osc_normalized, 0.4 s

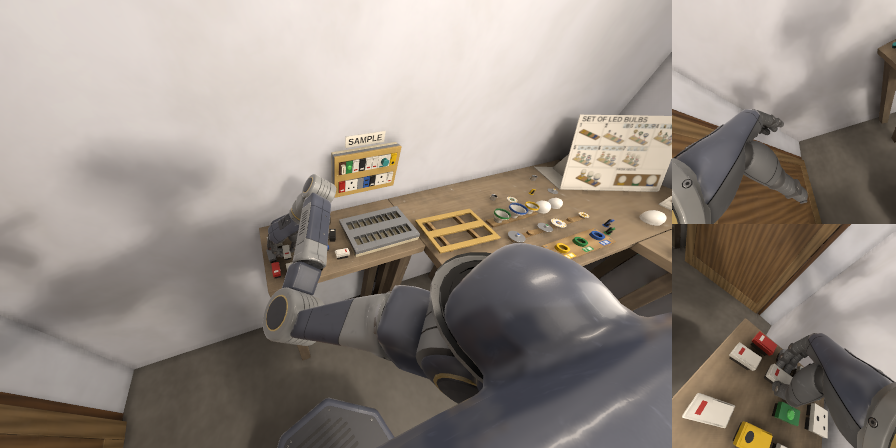R 548 -167 38, 11 -3 -99, 27 96 0, 17, tips 15 31 124, 23 64 125, 6 63 125, -10 41 58, -21 40 53. L 389 323 314, 0 0 -100, -100 0 0, 96, tips 15 12 123, 21 -106 124, 4 -106 125, -13 -107 122, -28 -104 102. Base. Head -35 45. Camera 101 -45 587, 58 -41 -70, -57 -82 0

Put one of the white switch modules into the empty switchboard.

[-0.020, -0.160, 0.257, -0.020, -0.006, 0.000, 0.95, 0.000, 0.000, 0.000, 0.000, 0.000, 0.000, 0.000, 0.000, 0.000, 0.000, 0.000, 0.000, 0.000, 0.000, 0.000, 0.000, 0.000, 0.000, 0.000, 0.000, 0.000, -1.00, 0.000, 0.000, 0.000, 0.000, 0.000, 0.000, 0.000, 0.000, 0.000, 0.000, 0.000, 0.000, 0.000, 0.000, 0.000, 0.000, 0.000, 0.000, 0.000, 0.000]
